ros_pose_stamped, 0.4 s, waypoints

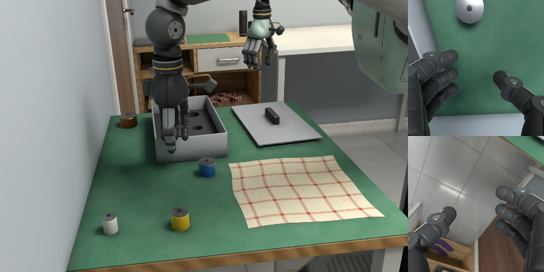R 363 -329 114, 0 0 -100, 75 66 0, 46, tips 0 -33 145, 23 31 146, 0 31 146, -23 31 146. L 605 237 96, 1 0 -100, 0 100 0, 41, tips 0 30 145, 23 -29 147, 0 -29 147, -23 -29 147. Base. Camera 496 1019 449, 5 -91 -41, -100 -3 -4
right_pose: {position: {x: 0.3634, y: -0.3294, z: 0.1140}, orientation: {x: 0.411, y: 0.912, z: -0.001, w: 0.001}}
right_gripper: {position: 0.0464}
right_thumb: {thumb_x: 0.0000, thumb_y: -0.0330, thumb_z: 0.1451}
right_index: {index_x: 0.0230, index_y: 0.0312, index_z: 0.1465}
right_middle: {middle_x: 0.0000, middle_y: 0.0311, middle_z: 0.1465}
right_ring: {ring_x: -0.0230, ring_y: 0.0311, ring_z: 0.1465}
left_pose: {position: {x: 0.6050, y: 0.2372, z: 0.0956}, orientation: {x: 0.001, y: 1.000, z: -0.002, w: 0.007}}
left_gripper: {position: 0.0414}
left_thumb: {thumb_x: 0.0000, thumb_y: 0.0299, thumb_z: 0.1446}
left_index: {index_x: 0.0230, index_y: -0.0288, index_z: 0.1467}
left_middle: {middle_x: 0.0000, middle_y: -0.0292, middle_z: 0.1468}
left_ring: {ring_x: -0.0230, ring_y: -0.0288, ring_z: 0.1466}
base: {forward: 0.0000, left: 0.0000, turn_left: 0.000}

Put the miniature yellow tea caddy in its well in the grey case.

right_pose: {position: {x: 0.3634, y: -0.3290, z: 0.1142}, orientation: {x: 0.411, y: 0.912, z: -0.002, w: 0.002}}
right_gripper: {position: 0.0467}
right_thumb: {thumb_x: 0.0000, thumb_y: -0.0329, thumb_z: 0.1452}
right_index: {index_x: 0.0230, index_y: 0.0310, index_z: 0.1465}
right_middle: {middle_x: 0.0000, middle_y: 0.0314, middle_z: 0.1465}
right_ring: {ring_x: -0.0230, ring_y: 0.0314, ring_z: 0.1465}
left_pose: {position: {x: 0.5831, y: 0.3973, z: 0.0824}, orientation: {x: 0.001, y: 1.000, z: -0.001, w: 0.006}}
left_gripper: {position: 0.0425}
left_thumb: {thumb_x: 0.0000, thumb_y: 0.0300, thumb_z: 0.1445}
left_middle: {middle_x: 0.0000, middle_y: -0.0289, middle_z: 0.1469}
